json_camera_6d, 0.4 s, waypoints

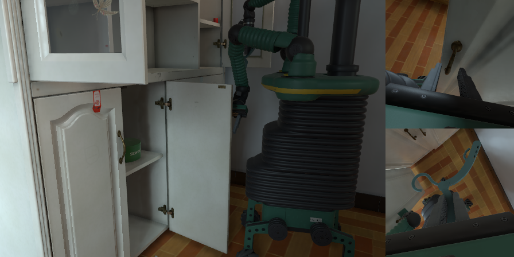R 330 -454 1784, 0 97 23, 74 -16 65, 17. L 185 9 1476, -32 84 -44, -89 -10 44, 36. Base. Camera 1031, 0 -97 -23
{"right": {"position": [0.330, -0.454, 1.784], "rotation": [-0.671, -0.166, 0.722, 0.741, -0.156, 0.653], "gripper": 0.017}, "left": {"position": [0.185, 0.009, 1.476], "rotation": [-0.329, -0.531, -0.781, -0.890, -0.103, 0.445], "gripper": 0.036}, "base": [0.000, 0.000, 0.000]}

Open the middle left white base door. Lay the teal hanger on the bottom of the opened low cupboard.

{"right": {"position": [0.330, -0.454, 1.784], "rotation": [-0.671, -0.167, 0.722, 0.741, -0.156, 0.653], "gripper": 0.000}, "left": {"position": [0.182, -0.145, 1.481], "rotation": [-0.442, -0.500, -0.745, -0.810, -0.135, 0.571], "gripper": 0.036}, "base": [0.000, 0.000, 0.000]}
